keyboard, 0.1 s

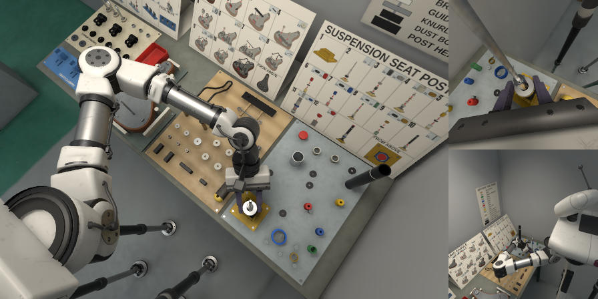R 5 694 54, 4 71 -71, -100 1 -5, 40. Base. Camera 790, -9 95 31, 100 9 0

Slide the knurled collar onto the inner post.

> z14
